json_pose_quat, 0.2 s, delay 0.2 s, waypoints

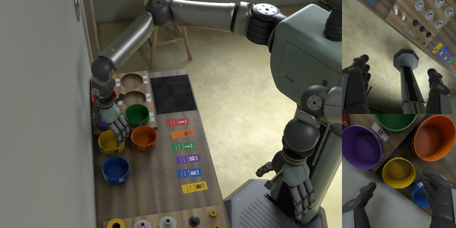R 570 -473 918, 1 1 -100, -29 96 0, 104, tips 0 -62 145, 23 60 147, 0 60 146, -23 59 147. L 448 185 1183, 0 0 -100, 0 -100 0, 126, tips 0 76 145, 23 -74 147, 0 -74 147, -23 -74 147. Base. Camera 1073 473 2172, -43 -51 -74, -76 65 0
{"right": {"position": [0.570, -0.473, 0.918], "rotation": [0.005, -0.149, 0.989, 0.002], "gripper": 0.104, "thumb": [0.000, -0.062, 0.145], "index": [0.023, 0.060, 0.147], "middle": [0.000, 0.060, 0.146], "ring": [-0.023, 0.059, 0.147]}, "left": {"position": [0.448, 0.185, 1.183], "rotation": [0.000, -1.000, -0.001, 0.001], "gripper": 0.126, "thumb": [0.000, 0.076, 0.145], "index": [0.023, -0.074, 0.147], "middle": [0.000, -0.074, 0.147], "ring": [-0.023, -0.074, 0.147]}, "base": [0.000, 0.000, 0.000]}

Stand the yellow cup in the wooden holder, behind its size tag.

{"right": {"position": [0.570, -0.473, 0.908], "rotation": [0.002, -0.148, 0.989, 0.006], "gripper": 0.110, "thumb": [0.000, -0.065, 0.145], "index": [0.023, 0.063, 0.147], "middle": [0.000, 0.063, 0.147], "ring": [-0.023, 0.063, 0.147]}, "left": {"position": [0.448, 0.186, 1.183]}}
